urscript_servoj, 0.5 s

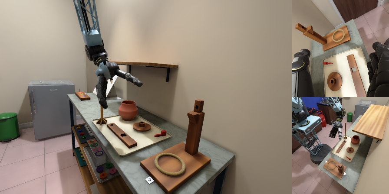R joints 2 32 25 124 -66 72 -76, 578 -32 256, 7 -76 -64, -81 33 -48, 152, tips 0 -92 176, 30 90 178, 0 90 178, -30 90 178. Torso joints 590. Camera 246 -513 377, 70 68 -23, 71 -70 7
servoj([0.0279, 0.5546, 0.4432, 2.1562, -1.1478, 1.2514, -1.3204])
rq_move(0)
set_thumb([0.000, -0.092, 0.176])
set_index([0.030, 0.090, 0.178])
set_middle([0.000, 0.090, 0.178])
set_ring([-0.030, 0.090, 0.178])
set_torso([0.590])

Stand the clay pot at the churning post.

servoj([0.1907, 0.5456, 0.5388, 2.1903, -1.0516, 0.9833, -0.9321])
